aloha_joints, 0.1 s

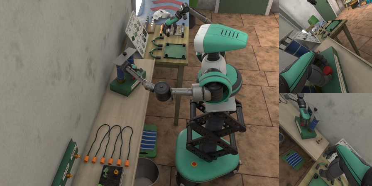R joints 119 110 -70 121 103 -88 2, 353 -432 272, 0 -1 -100, 98 20 0, 42, tips 15 18 125, 24 75 125, 7 76 126, -10 40 66, -21 39 60. L joints 91 4 -74 49 109 -69 -63, 590 -111 81, 3 -13 -99, 15 98 -12, 28, tips 17 -23 125, 24 -66 125, 6 -66 126, -10 -42 56, -22 -42 51. Torso joints 196. Base. Camera 289 1436 1316, 12 -74 -66, -99 -15 -2
[1.581, 0.074, -1.297, 0.851, 1.902, -1.198, -1.093, 0.30, 0.017, -0.023, 0.125, 0.024, -0.066, 0.125, 0.006, -0.066, 0.126, -0.010, -0.042, 0.056, -0.022, -0.042, 0.051, 2.076, 1.920, -1.230, 2.113, 1.794, -1.533, 0.036, 0.44, 0.015, 0.018, 0.125, 0.024, 0.075, 0.125, 0.007, 0.076, 0.126, -0.010, 0.040, 0.066, -0.021, 0.039, 0.060, 0.196, 0.000, 0.000, 0.000]

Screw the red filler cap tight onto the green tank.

[1.603, 0.223, -1.417, 1.154, 1.758, -0.937, -0.623, 0.33, 0.017, -0.021, 0.125, 0.024, -0.069, 0.125, 0.006, -0.069, 0.125, -0.010, -0.042, 0.056, -0.021, -0.041, 0.052, 2.074, 1.922, -1.235, 2.114, 1.792, -1.529, 0.034, 0.44, 0.015, 0.018, 0.125, 0.024, 0.075, 0.125, 0.006, 0.076, 0.126, -0.010, 0.040, 0.066, -0.021, 0.039, 0.060, 0.198, 0.000, 0.000, 0.001]
